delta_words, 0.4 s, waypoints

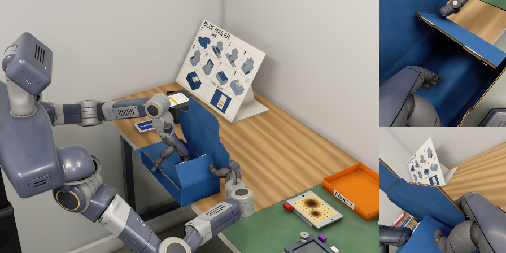R 71 1118 1531, -73 22 64, 66 0 75, 24, tips 18 41 118, 20 81 129, 4 80 124, -13 88 122, -27 91 108. L -69 1178 1578, -33 89 -30, -91 -39 -14, 96, tips 15 10 123, 21 -106 124, 4 -106 125, -13 -108 122, -28 -104 102. Base. Camera 1221, 0 53 85, 100 0 0

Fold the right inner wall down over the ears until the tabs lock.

R left 7 down 14 away 13 tipnear 1 tipright 1 close 24t498507500i500488495m500484499r500495500l500480501 L left 2 down 10 near 1 tipnear 1 tipleft 2t498497501i500501500m500500500r499498500 B500500500
